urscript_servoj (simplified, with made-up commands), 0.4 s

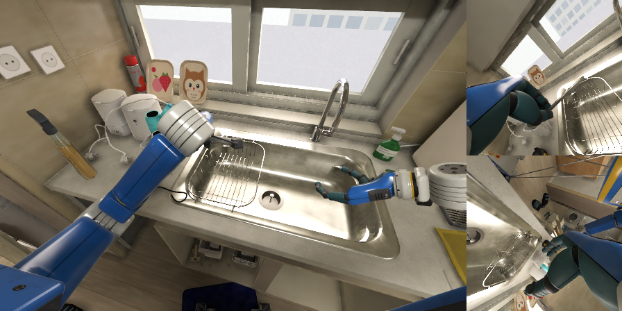R joints -3 112 -25 126 0 26 -15, 468 -293 1172, 85 30 -43, -46 83 -31, 76, tips 15 2 125, 21 92 126, 4 93 126. L joints 43 22 -29 129 6 -115 49, 545 65 1246, 25 2 -97, -96 -8 -25, 0, tips 15 -39 124, 20 -52 125, 5 -52 125. Torso joints 800. Base. Head 0 45. Camera 148 -10 1595, 70 0 -71, 0 -100 -1
right: servoj([-0.0546, 1.9505, -0.4332, 2.1942, 0.0035, 0.4603, -0.2576])
right: rq_move(53)
right: set_thumb([0.015, 0.002, 0.125])
right: set_index([0.021, 0.092, 0.126])
right: set_middle([0.004, 0.093, 0.126])
left: servoj([0.7534, 0.3817, -0.5107, 2.2486, 0.1038, -2.0039, 0.8605])
left: rq_move(255)
left: set_thumb([0.015, -0.039, 0.124])
left: set_index([0.020, -0.052, 0.125])
left: set_middle([0.005, -0.052, 0.125])
set_torso([0.800])
set_base([0.000, 0.000, 0.0000])
set_head([0.0004, 0.7842])

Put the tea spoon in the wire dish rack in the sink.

right: servoj([-0.0543, 1.9504, -0.4293, 2.1976, -0.0081, 0.4559, -0.2435])
right: rq_move(52)
right: set_thumb([0.015, 0.002, 0.124])
right: set_index([0.021, 0.093, 0.126])
right: set_middle([0.004, 0.092, 0.126])
left: servoj([0.7450, 0.3880, -0.5026, 2.2486, 0.1095, -1.9938, 0.8569])
left: set_thumb([0.018, -0.059, 0.116])
left: set_index([0.020, -0.040, 0.120])
left: set_middle([0.005, -0.045, 0.121])
set_base([0.000, -0.001, 0.0000])
